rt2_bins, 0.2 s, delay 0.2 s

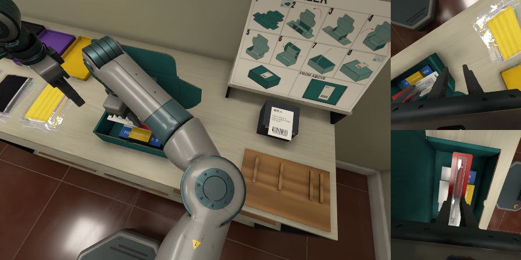R 683 -6 88, 0 0 -100, -100 -2 0, 22. L 667 189 152, 0 0 -100, 37 93 0, 39. Base. Camera 446 -273 629, 42 12 -90, 29 -96 0

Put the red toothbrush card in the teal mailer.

0 128 128 126 128 128 128 216 128 128 128 128 128 128 178 128 128 128
